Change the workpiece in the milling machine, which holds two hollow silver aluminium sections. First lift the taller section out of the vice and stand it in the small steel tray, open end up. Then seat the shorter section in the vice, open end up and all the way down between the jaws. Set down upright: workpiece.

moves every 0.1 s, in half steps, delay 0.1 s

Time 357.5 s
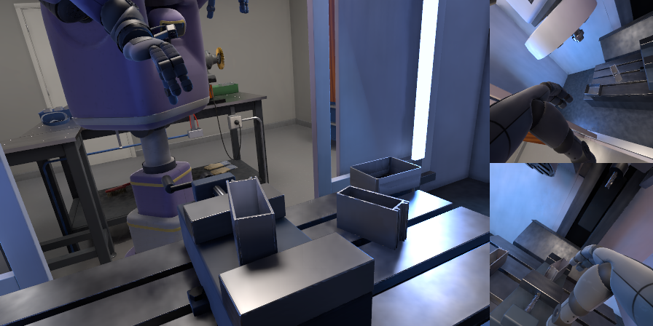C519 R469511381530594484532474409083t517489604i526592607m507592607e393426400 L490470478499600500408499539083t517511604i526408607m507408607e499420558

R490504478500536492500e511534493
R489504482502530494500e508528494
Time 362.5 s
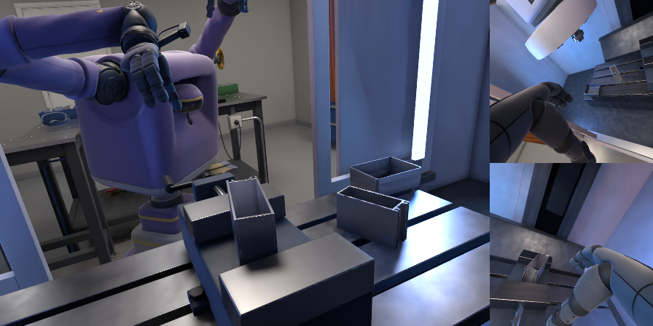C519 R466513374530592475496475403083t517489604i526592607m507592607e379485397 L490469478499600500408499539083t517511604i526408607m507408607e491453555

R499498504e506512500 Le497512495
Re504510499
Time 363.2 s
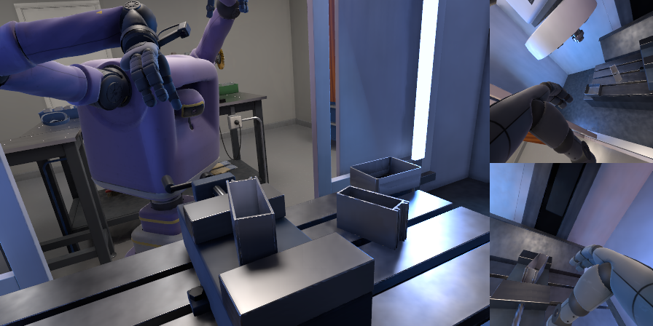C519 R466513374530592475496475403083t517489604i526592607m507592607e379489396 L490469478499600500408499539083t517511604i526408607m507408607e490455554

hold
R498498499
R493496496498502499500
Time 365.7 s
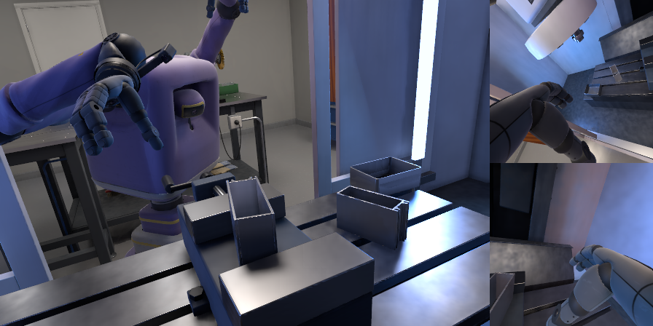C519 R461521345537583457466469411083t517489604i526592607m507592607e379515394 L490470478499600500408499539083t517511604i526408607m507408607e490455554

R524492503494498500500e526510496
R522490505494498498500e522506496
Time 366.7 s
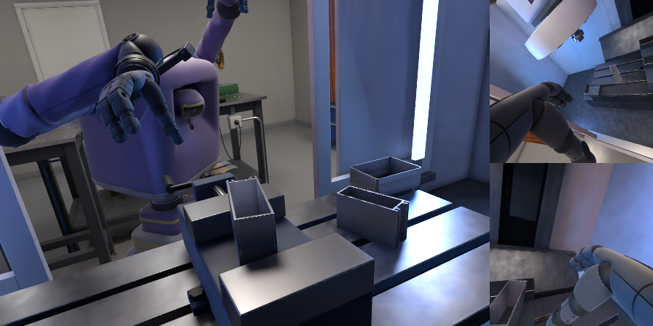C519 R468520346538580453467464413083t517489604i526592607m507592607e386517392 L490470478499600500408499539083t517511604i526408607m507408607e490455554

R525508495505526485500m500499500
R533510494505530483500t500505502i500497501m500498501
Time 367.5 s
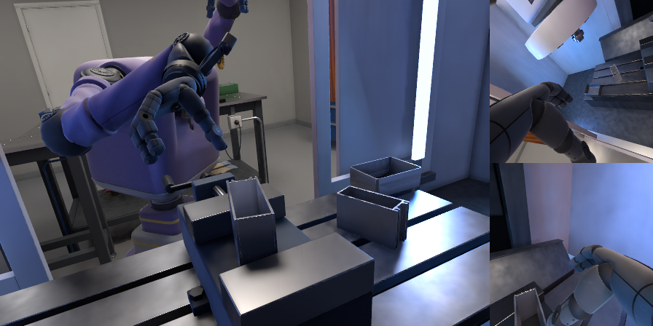C519 R480524342534576445428483432082t517491604i526589607m507589607e411525394 L490470478499600500408499539083t517511604i526408607m507408607e490455554

R529508494505530483500t500502501i500498500m500498500
R529508494503530482500
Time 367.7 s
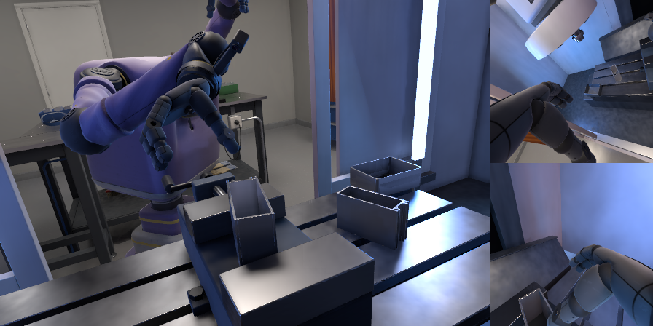C519 R483526340532575443420490441081t517492605i526589607m507589607e419525396 L490470478499600500408499539083t517511604i526408607m507408607e490455554

R529508494503530482500t500502501i500499500m500501500
R529508494505530483500t500506501i500497500m500499500
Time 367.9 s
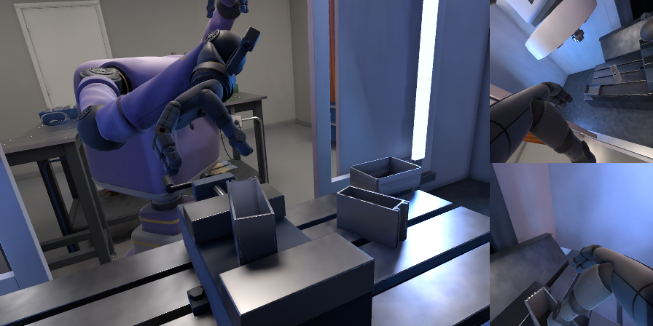C519 R486527339531574440413496451079t517493605i526587607m507588607e426525399 L490470478499600500408499539083t517511604i526408607m507408607e490455554

R530510493505530483500t500502500i500498500m500498500
R530512493505530483500t500505501i500495500m500497500
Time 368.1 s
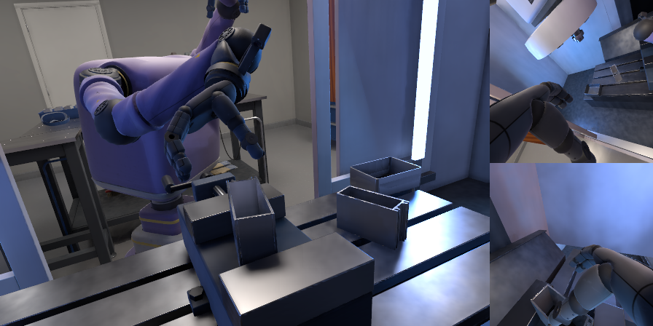C519 R490528338528574439408503461075t517496606i526587607m507587607e433523402 L490470478499600500408499539083t517511604i526408607m507408607e490455554

R526514496505528485500t500498500i500499500m500499500
R515508500503518490500
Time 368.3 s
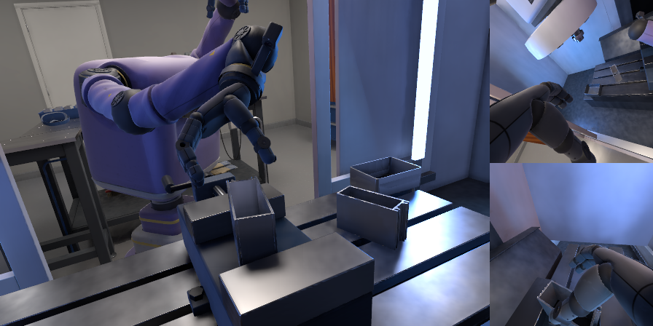C519 R493530337526573437405510472072t517497606i526585607m507585607e441520406 L490470478499600500408499539083t517511604i526408607m507408607e490455554

R503502503
hold
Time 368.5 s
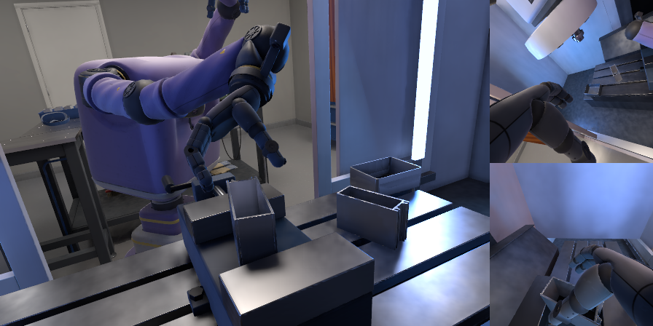C519 R495531336525573437403513477074t517495606i526585607m507585607e446516410 L490470478499600500408499539083t517511604i526408607m507408607e490455554

hold
R498518506t500503500i500495500m500495500
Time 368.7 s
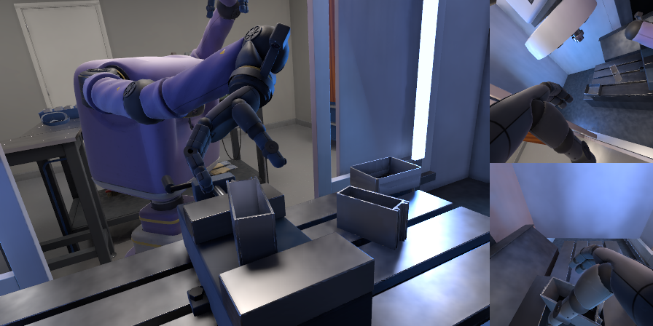C519 R495531336525573437404513477075t517495606i526585607m507585607e446516410 L490470478499600500408499539083t517511604i526408607m507408607e490455554

R500542508498498499500t500509500
R500552508
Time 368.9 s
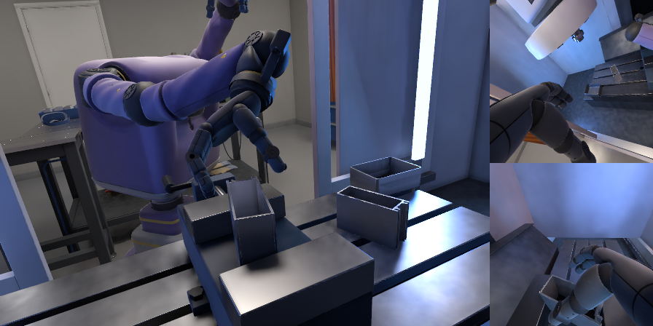C519 R495534337525573437404513477071t517497606i526583607m507583607e446517410 L490470478499600500408499539083t517511604i526408607m507408607e490455554

R500548508501498498500t500502499i500495500m500495500
R500538508t500501499
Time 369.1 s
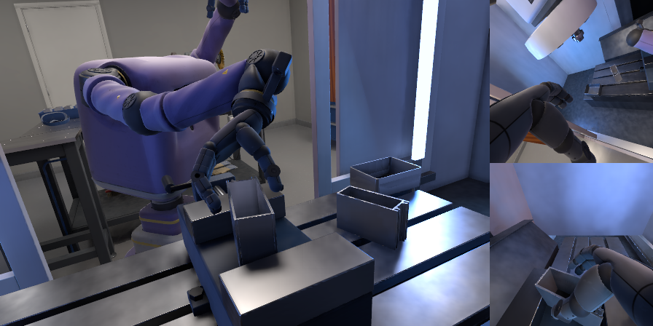C519 R495540337526573436404513476062t517503606i526581607m507581607e445522409 L490470478499600500408499539083t517511604i526408607m507408607e490455554

R496526505t500505500i500495500e498508499
R497512503t500501500i500499500m500499500
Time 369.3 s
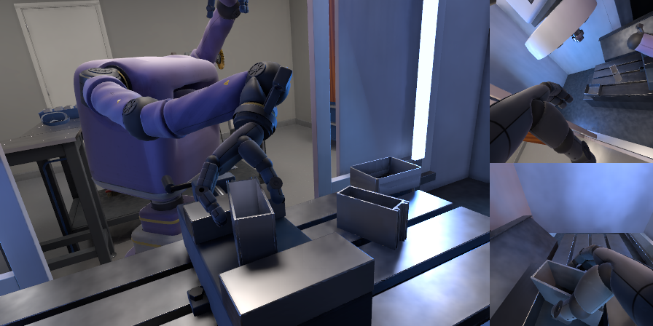C519 R495545338526573437404513476060t517502606i526578607m507578607e444525409 L490470478499600500408499539083t517511604i526408607m507408607e490455554

R497500503
hold
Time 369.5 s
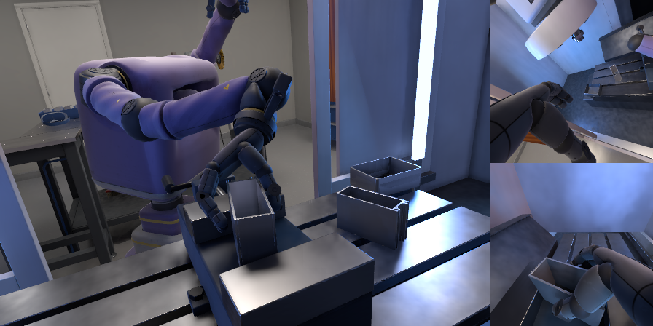C519 R495546337526573437404513476057t517504606i526577607m507577607e443525409 L490470478499600500408499539083t517511604i526408607m507408607e490455554

Rt500505500i500494500m500494500
Rt500511500i500488500m500488500
Rt500511500i500488500m500488500
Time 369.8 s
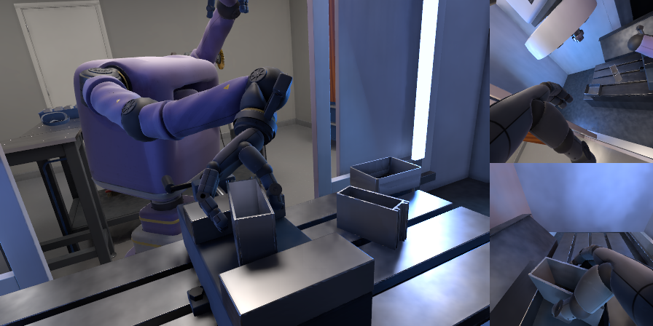C519 R495546337526573437404513476057t517504606i526576607m507576607e443525409 L490470478499600500408499539083t517511604i526408607m507408607e490455554

Rt500506500i500497500m500497500
Rt500505500i500496499m500499500
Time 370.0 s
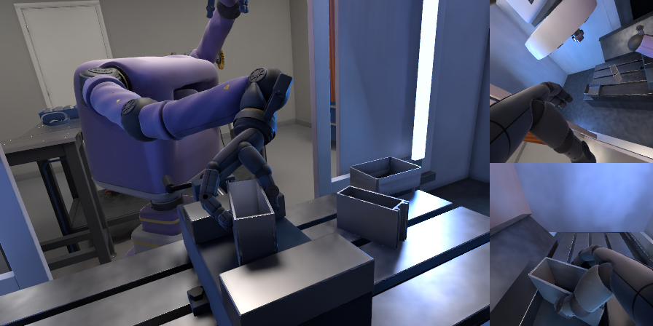C519 R495546337526573437404513476043t517511606i526569607m507569607e443525409 L490470478499600500408499539083t517511604i526408607m507408607e490455554

Rt501517498i500489497m500495499
Rt502527494i500480494m500490498
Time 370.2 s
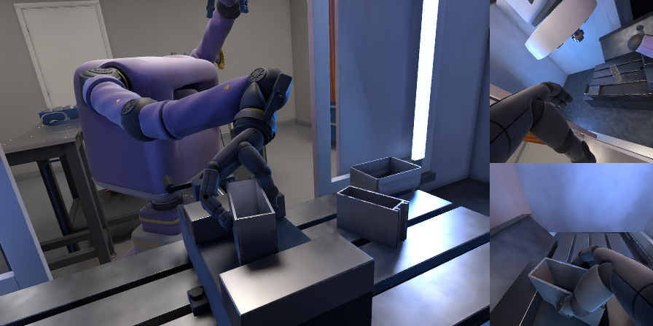C519 R495546337526573437404513476043t517511606i526569607m507569607e443525409 L490470478499600500408499539083t517511604i526408607m507408607e490455554

hold
Rt502528492i500476493m500486497
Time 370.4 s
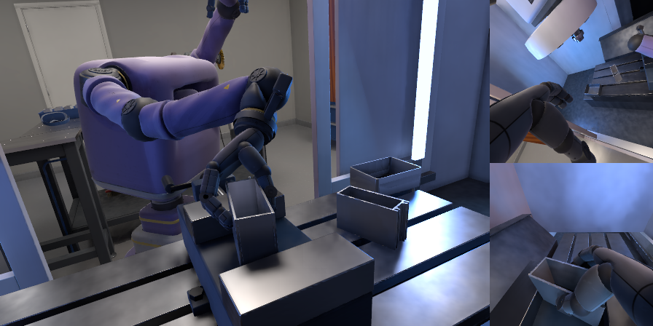C519 R495546337526573437404513476039t517514606i526569607m507569607e443525409 L490470478499600500408499539083t517511604i526408607m507408607e490455554

hold
hold
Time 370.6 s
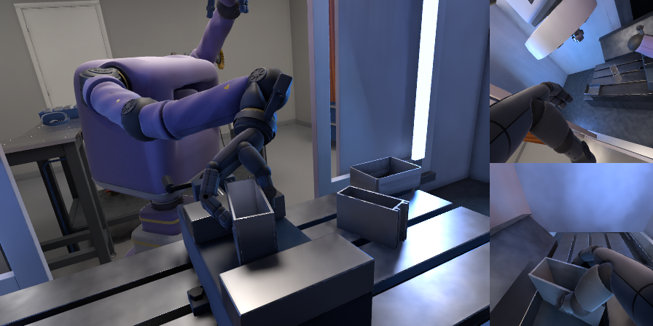C519 R495546337526573437404513476039t517514606i526569607m507569607e443525409 L490470478499600500408499539083t517511604i526408607m507408607e490455554

Rt502528492
hold
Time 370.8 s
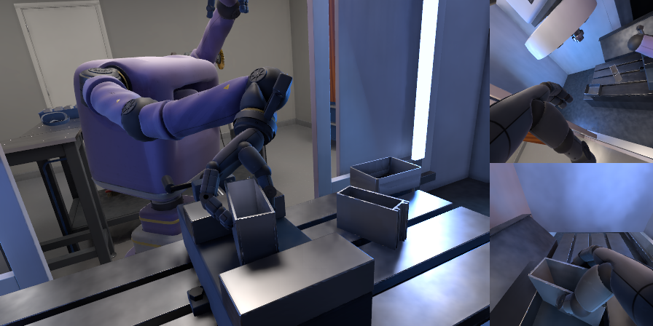C519 R495546337526573437404513476038t517514605i526568607m507568607e443525409 L490470478499600500408499539083t517511604i526408607m507408607e490455554

R499490504
R499458504
R500424508498498499500
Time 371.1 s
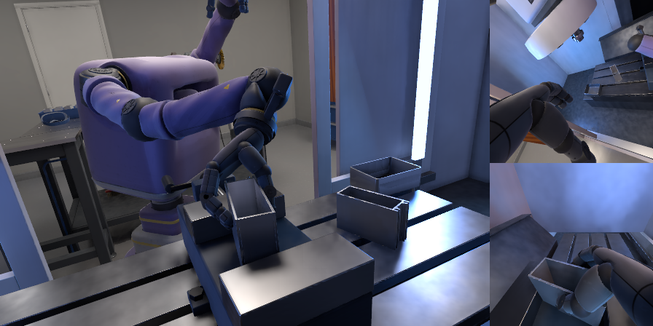C519 R495546337526573437404513476038t517514605i526568607m507568607e443525409 L490470478499600500408499539083t517511604i526408607m507408607e490455554

R513416525498490499500
R530434543500478500500
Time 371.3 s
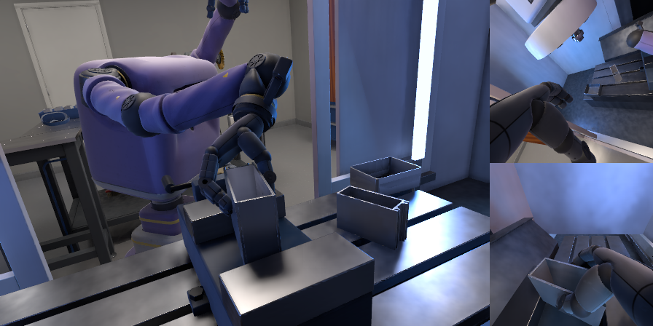C519 R496538338527573437404513475038t517514605i526568607m507568607e444522409 L490470478499600500408499539083t517511604i526408607m507408607e490455554

R549462557499468502500
R555486565497464501500
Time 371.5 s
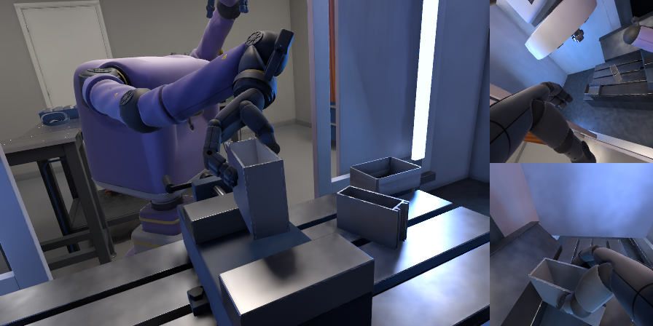C519 R499531342531573439406513468038t517514605i526568607m507568607e444520408 L490470478499600500408499539083t517511604i526408607m507408607e490455554

R560496569497462501500
R560496569497462501500e504514508
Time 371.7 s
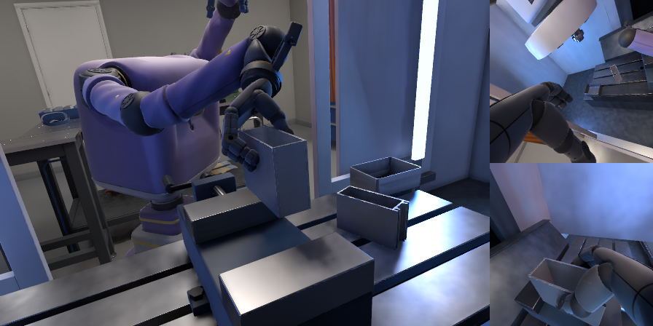C519 R506530349539573443411512455038t517514605i526568607m507568607e444523409 L490470478499600500408499539083t517511604i526408607m507408607e490455554

R560496569497462501500e508510509
R558500569497462501500e509512511
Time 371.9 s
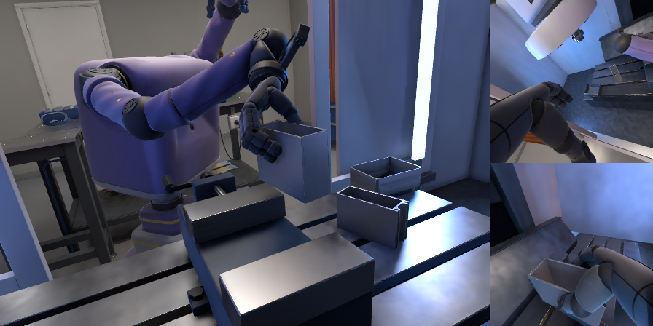C519 R513530356546572449419511443038t517514605i526568607m507568607e444524409 L490470478499600500408499539083t517511604i526408607m507408607e490455554

R560508569500460500500e512516514
R560514569500460500500e512516514
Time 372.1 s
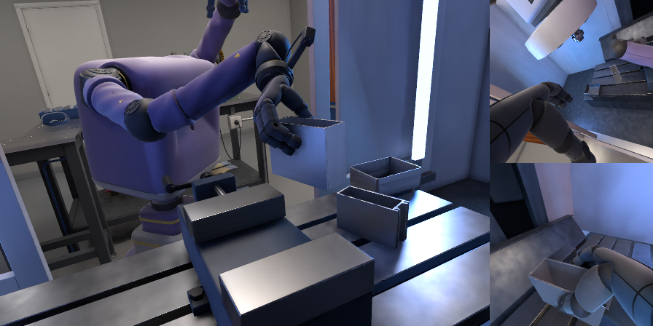C519 R519531363552572455428510432038t517514605i526568607m507568607e445526410 L490470478499600500408499539083t517511604i526408607m507408607e490455554

R561518567497462501500e514516517
R563520568497462501500e517514518
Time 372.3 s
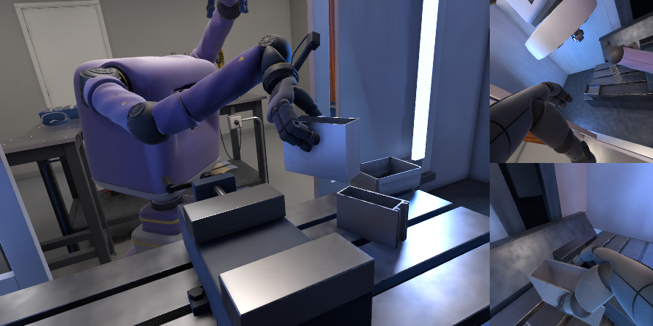C519 R526532371558572463438510422038t517514605i526568607m507568607e445528412 L490470478499600500408499539083t517511604i526408607m507408607e490455554

R561518567498462499500
R560518569498462499500
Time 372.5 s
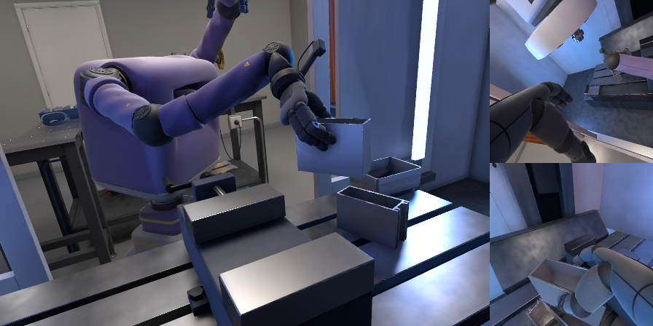C519 R533535378563573471450509414038t517514605i526568607m507568607e447529413 L490470478499600500408499539083t517511604i526408607m507408607e490455554

R559518567497460501500
R561518567497460501500
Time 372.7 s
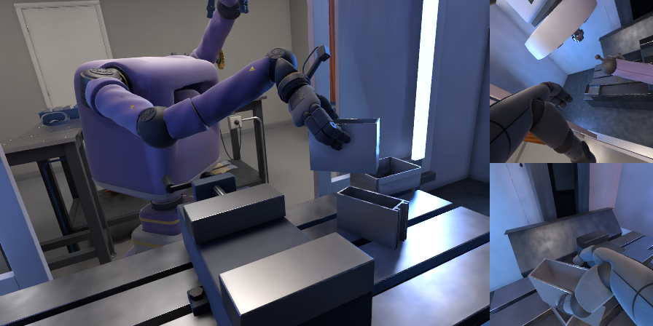C519 R540538385566572480463508407038t517514605i526568607m507568607e449531415 L490470478499600500408499539083t517511604i526408607m507408607e490455554

R561518567499462502500t504529493
R563518568499462502500
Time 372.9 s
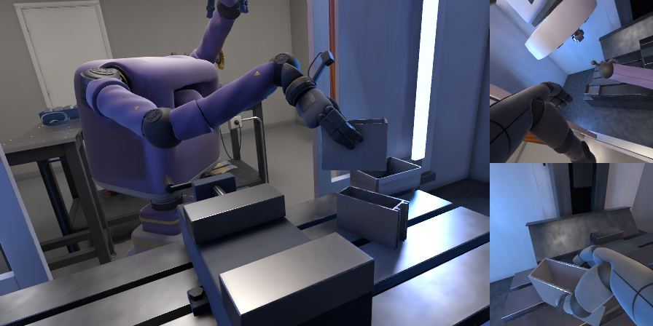C519 R547540392568573489477507403038t517514605i526568607m507568607e451532418 L490470478499600500408499539083t517511604i526408607m507408607e490455554

R561516567498462499500e526494529
R561518567498462499500e528490532
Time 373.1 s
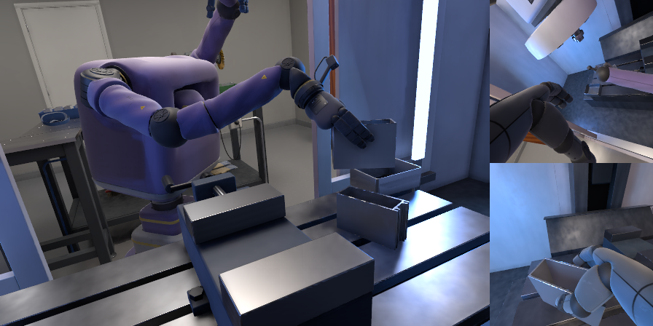C519 R554543400568573499491507401038t517513605i526567607m507568607e453533421 L490470478499600500408499539083t517511604i526408607m507408607e490455554

R561518565497462501500e532488537
R561518567497460501500e537486543
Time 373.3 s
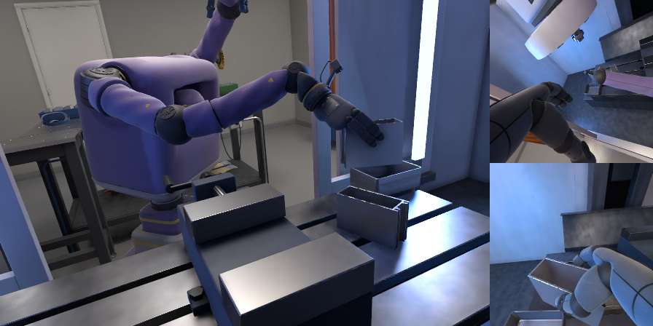C519 R561545407568573508506506400038t517513606i526567607m507567607e456532424 L490470478499600500408499539083t517511604i526408607m507408607e490455554

R563518568497460501500
R556514562498464499500
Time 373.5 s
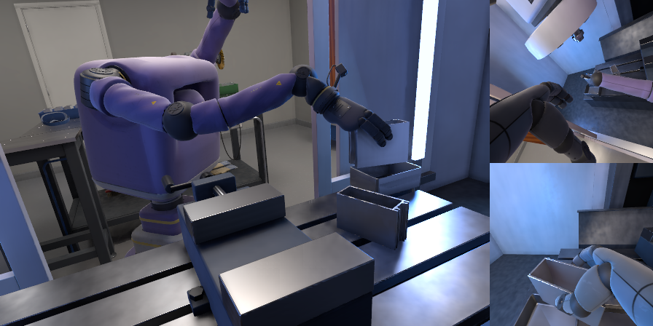C519 R568548414565574518520506402038t517513606i526567607m507567607e460531428 L490470478499600500408499539083t517511604i526408607m507408607e490455554

R534508540500478500500
hold
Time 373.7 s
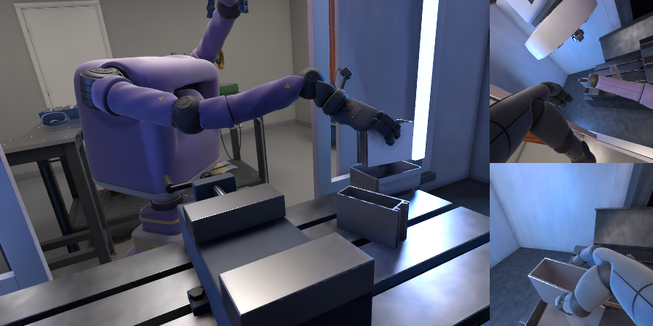C519 R575550421562574526534505406038t517513606i526567607m507567607e464528434 L490470478499600500408499539083t517511604i526408607m507408607e490455554

hold
hold
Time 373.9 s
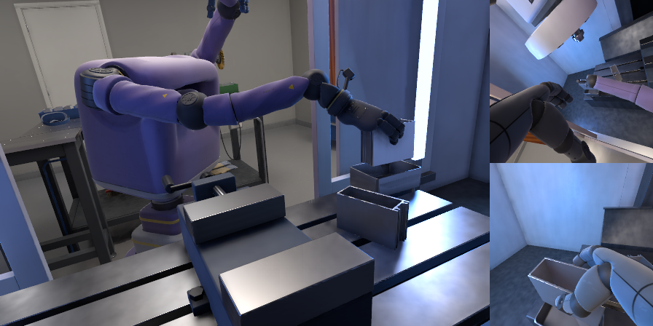C519 R576551423561574528537505407038t517513606i526567607m507567607e465527436 L490470478499600500408499539083t517511604i526408607m507408607e490455554

hold
hold
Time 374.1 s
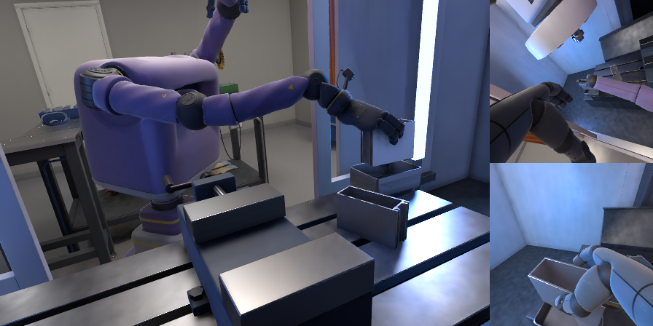C519 R576551423561574528537505407038t517513606i526567607m507567607e465527436 L490470478499600500408499539083t517511604i526408607m507408607e490455554

R495512503504496501500
R493532502508492502500
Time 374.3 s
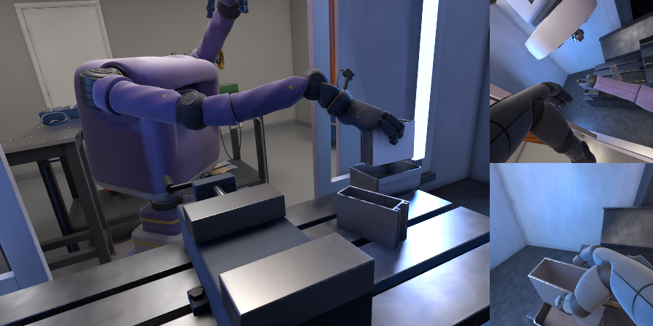C519 R576551423561574529537505407038t517513606i526567607m507567607e465527436 L490470478499600500408499539083t517511604i526408607m507408607e490455554

R494546500506494502500
R495546503
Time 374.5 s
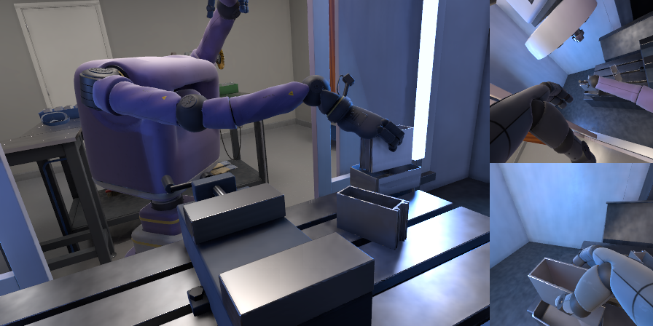C519 R576556423559574533540509409038t517513606i526567607m507567607e465529436 L490470478499600500408499539083t517511604i526408607m507408607e490455554

R497542503
R497536503
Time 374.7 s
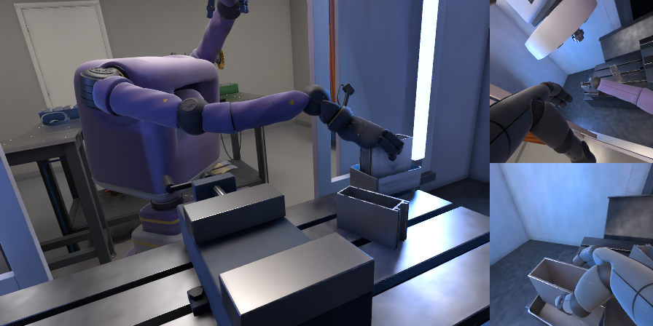C519 R576561423559574533540509409038t517513606i526567607m507567607e464531437 L490470478499600500408499539083t517511604i526408607m507408607e490455554

R495524503
R495514503
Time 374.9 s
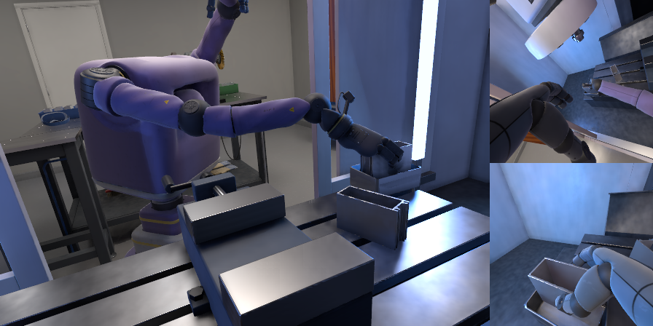C519 R576565423559574533540509409038t517513606i526567607m507567607e465532438 L490470478499600500408499539083t517511604i526408607m507408607e490455554

R495504503
hold
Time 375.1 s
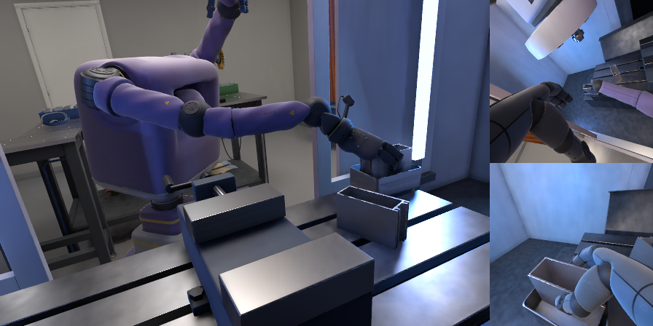C519 R576567423559574533540509409038t518513606i526567607m507567607e465533439 L490470478499600500408499539083t517511604i526408607m507408607e490455554

hold
R495500503t501522495i500483495m500490498
Rt500508499i500494499m500497499
Rt500499500i500501500m500501500
Rt500497500i500503500m500503500
Rt500495500i500505500m500505500
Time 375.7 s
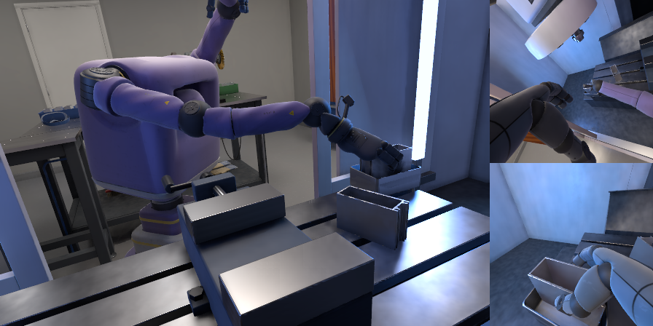C519 R576567423559574533540509409041t518512606i526569607m507569607e465533439 L490470478499600500408499539083t517511604i526408607m507408607e490455554

Rt499490500i500510500m500510500
Rt499492500i500507500m500506500
